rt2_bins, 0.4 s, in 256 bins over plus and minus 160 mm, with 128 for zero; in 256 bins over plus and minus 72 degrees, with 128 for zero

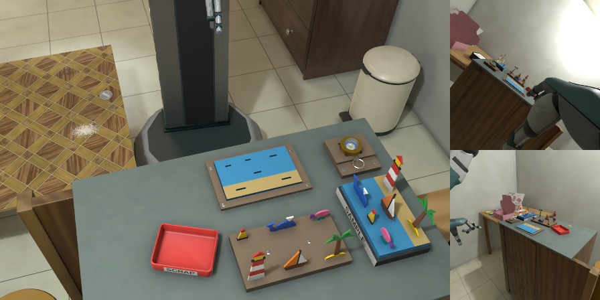R 343 26 1024, 47 5 -88, 88 -1 47, 72, tips 15 -12 123, 16 105 124, 6 44 74. Base. Camera 1310 -118 1717, -63 11 -77, 17 99 0

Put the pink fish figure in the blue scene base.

0 128 129 128 128 128 128 65 128 128 128 128 128 128 128 128 128 154 130 143
